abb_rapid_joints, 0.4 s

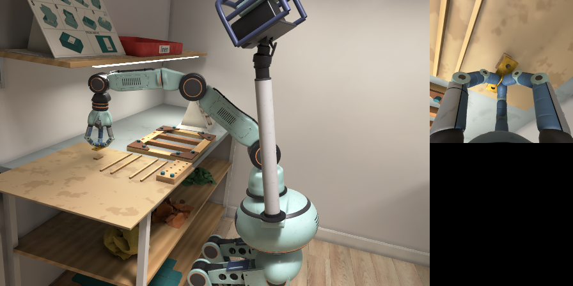R joints -17 35 53 -4 80 18, 601 171 56, 0 0 -100, 100 -1 0, 3, tips 0 -11 133, 7 5 132, -8 6 132. Torso joints 69. Base. Camera -142 1296 534, 23 -92 -31, -95 -27 12
MoveAbsJ [-16.8,34.8,52.9,-3.8,79.7,17.9], vmax, fine, tool0;
g_MoveTo 3.3;
Set_thumb [0.0,-10.9,133.1];
Set_index [6.9,5.3,132.3];
Set_middle [-7.5,5.6,131.9];
Set_torso [68.9];
Set_base [0.0,0.0,0.0];

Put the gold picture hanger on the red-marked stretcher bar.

MoveAbsJ [-9.2,28.1,63.3,-2.1,75.7,10.3], vmax, fine, tool0;
g_MoveTo 0.0;
Set_thumb [0.0,-8.2,130.9];
Set_index [4.4,2.9,130.8];
Set_middle [-6.6,3.9,130.4];
Set_base [0.0,0.1,0.0];
